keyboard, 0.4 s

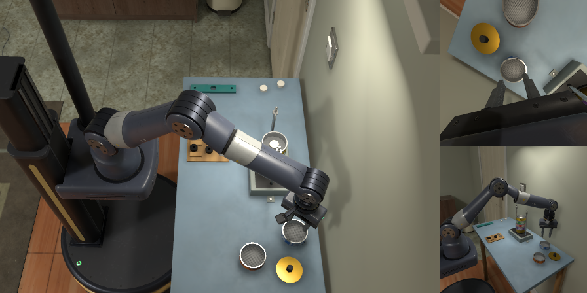R 232 1184 503, 0 100 0, -79 0 61, 40. Base. Camera 1284, 1 84 54, 100 -1 0

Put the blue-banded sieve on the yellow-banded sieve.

> d1 f17 z50
